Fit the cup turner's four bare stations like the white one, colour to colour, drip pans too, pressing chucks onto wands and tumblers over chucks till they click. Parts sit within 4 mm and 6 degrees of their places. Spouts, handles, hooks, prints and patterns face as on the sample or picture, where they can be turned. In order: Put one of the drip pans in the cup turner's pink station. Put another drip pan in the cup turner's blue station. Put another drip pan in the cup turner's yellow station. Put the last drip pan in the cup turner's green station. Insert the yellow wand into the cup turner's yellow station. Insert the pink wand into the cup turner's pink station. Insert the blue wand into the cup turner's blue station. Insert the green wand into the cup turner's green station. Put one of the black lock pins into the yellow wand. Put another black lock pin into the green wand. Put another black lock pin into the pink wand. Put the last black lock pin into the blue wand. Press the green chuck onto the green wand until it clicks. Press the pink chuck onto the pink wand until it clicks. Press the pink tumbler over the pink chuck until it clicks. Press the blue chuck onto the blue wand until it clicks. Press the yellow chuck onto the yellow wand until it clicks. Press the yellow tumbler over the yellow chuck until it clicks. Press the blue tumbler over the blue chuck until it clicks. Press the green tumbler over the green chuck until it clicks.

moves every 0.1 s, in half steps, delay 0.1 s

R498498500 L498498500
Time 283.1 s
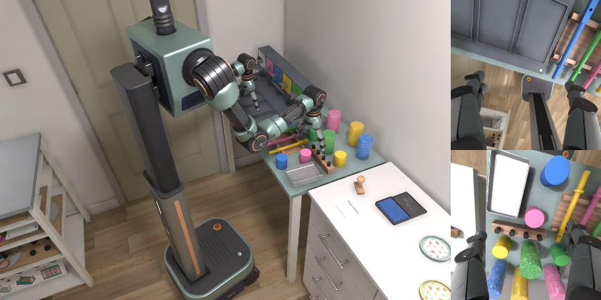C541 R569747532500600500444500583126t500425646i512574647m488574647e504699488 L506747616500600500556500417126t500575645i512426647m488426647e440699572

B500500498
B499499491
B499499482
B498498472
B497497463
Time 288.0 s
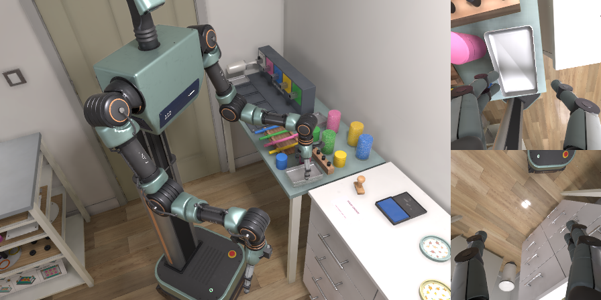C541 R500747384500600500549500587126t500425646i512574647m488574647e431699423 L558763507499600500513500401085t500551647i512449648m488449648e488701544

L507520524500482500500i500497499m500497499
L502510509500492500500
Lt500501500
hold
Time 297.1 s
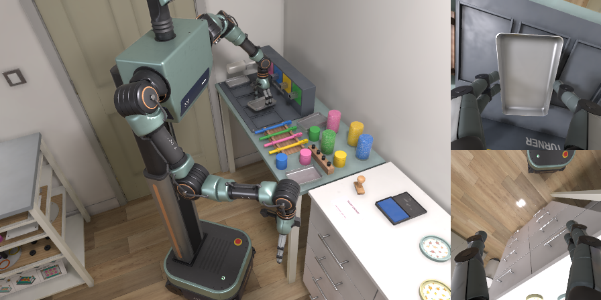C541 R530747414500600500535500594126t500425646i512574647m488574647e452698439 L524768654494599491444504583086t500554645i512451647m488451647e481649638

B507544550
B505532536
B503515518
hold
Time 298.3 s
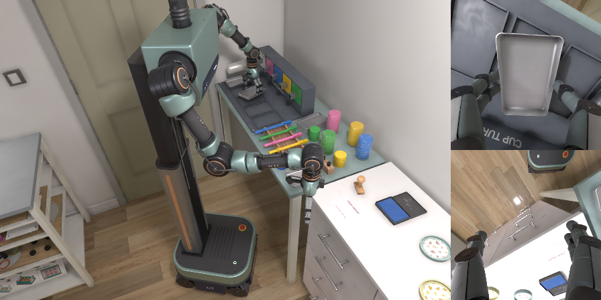C541 R551747444500600500522500597126t500425646i512574647m488574647e474698461 L513769681496599491434504575086t500554645i512451647m488451647e471648662

hold
L495496503500502500500
L491498514500506498500
L486498526502512498500
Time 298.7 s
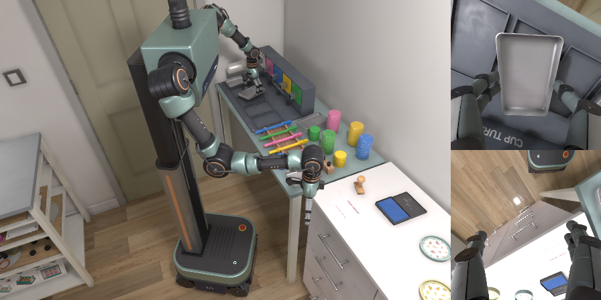C541 R550747443500600500522500597126t500425646i512574647m488574647e473698460 L513768681495599491435504576086t500554645i512451647m488451647e471648662

L478498534505518497500
L472496545507524495500
L466498552507528495500
L463500555507530495500
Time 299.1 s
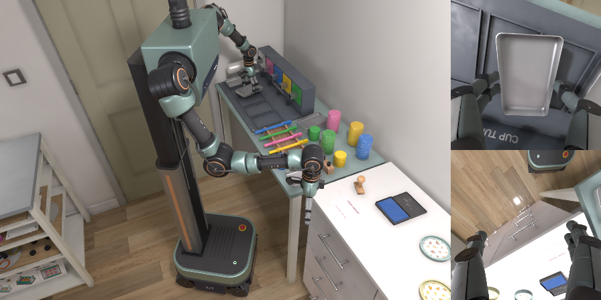C541 R550747443500600500522500597126t500425646i512574647m488574647e474698460 L509768689497600495446503584086t500554645i512451647m488451647e470648662

L466502554507530495500
L472502543505524495500
L481504531505518497500
L486504515504512499500
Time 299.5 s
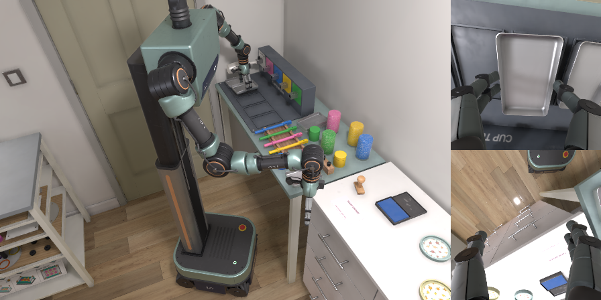C541 R550747443500600500522500597126t500425646i512574647m488574647e474698460 L503769700500600499463501593086t500554645i512451647m488451647e468650661

L493500505502506498500
hold
hold
hold
L498504502
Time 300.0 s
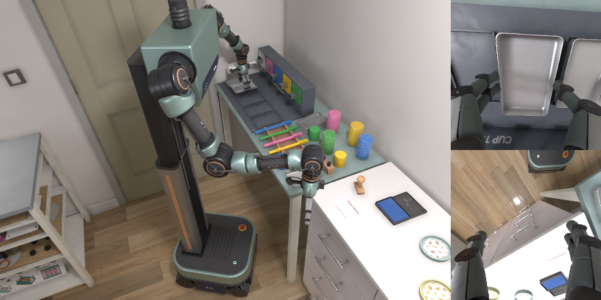C541 R550747443500600500522500597126t500425646i512574647m488574647e474698460 L502770701500600500467500594086t500554645i512451647m488451647e467652661

L495512503
L496516501500498500500
L496514499
L498512500
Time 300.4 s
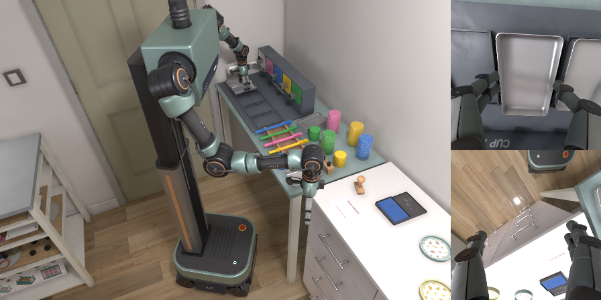C541 R550747443500600500522500597126t500425646i512574647m488574647e474698460 L501772702500600500467500594086t500554645i512451647m488451647e467656659

L498512498
L497510497
L497508497
L498504498
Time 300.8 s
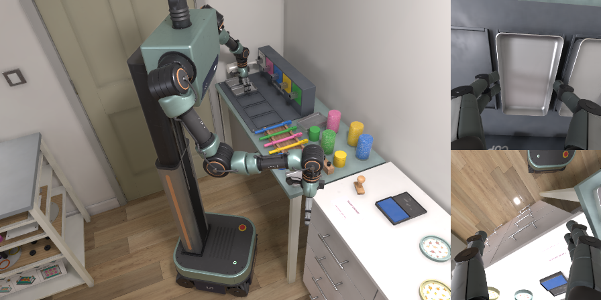C541 R550747443500600500522500597126t500425646i512574647m488574647e474698460 L501775702500600500466500594086t500554645i512451647m488451647e467660657

hold
hold
hold
L498498500t500495501i500503500m500503500
Lt500501500i500501500m500501500
